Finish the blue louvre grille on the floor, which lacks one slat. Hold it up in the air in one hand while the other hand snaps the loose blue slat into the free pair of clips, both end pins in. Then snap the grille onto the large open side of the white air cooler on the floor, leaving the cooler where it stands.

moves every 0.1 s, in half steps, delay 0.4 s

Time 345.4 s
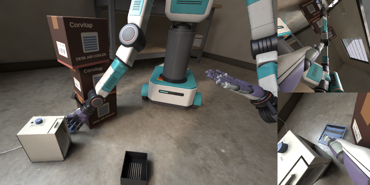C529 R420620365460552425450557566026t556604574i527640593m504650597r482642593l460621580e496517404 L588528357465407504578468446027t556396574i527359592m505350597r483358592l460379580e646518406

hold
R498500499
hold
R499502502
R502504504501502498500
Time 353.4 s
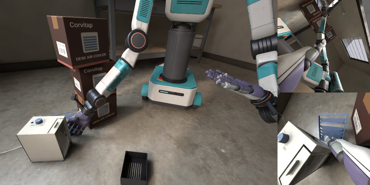C529 R425620359467549419454566559026t556604574i527640593m505650596r483642592l460621580e500522413 L588528357465407504578468446027t556396574i527359592m505350597r483358592l460379580e646518406

hold
Rm489492508
hold
hold
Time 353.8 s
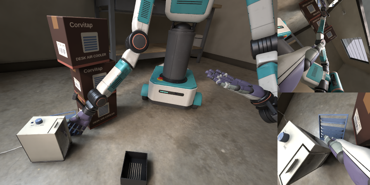C529 R426620359468547418452567557026t556604574i527640593m505650596r483642592l460621580e500523415 L588528357465407504578468446027t556396574i527359592m505350597r483358592l460379580e646518406

R505508491
R502506494491500495500m488491508
R497504495495504493500
R492506493501508490500
R495506493499506492500m491494505
R498506499
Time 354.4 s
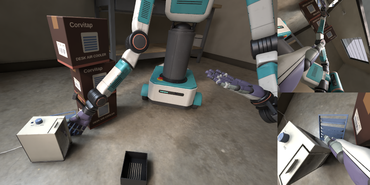C529 R426620359468547418452567557026t556604574i527640593m504650597r483641593l460621580e500523415 L588528357465407504578468446027t556396574i527359592m505350597r483358592l460379580e646518406

R500508500498502496500m493495504r500502498
R497508500501504496500m494497503r500502497
R497504500m494499501
R496502505498502496500r501503496
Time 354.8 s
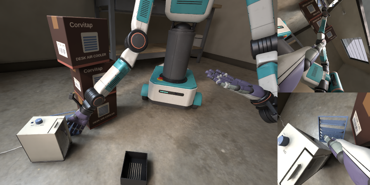C529 R424620359466551421457566561024t556604574i527640593m501647600r482640594l460621580e499522413 L588528357465407504578468446027t556396574i527359592m505350597r483358592l460379580e646518406

R498498506500502497500m495498501r501503496
R498496506m496499500r501503497
R499494504m500500499r501502497
R500490500497500500500m501503497r501502498
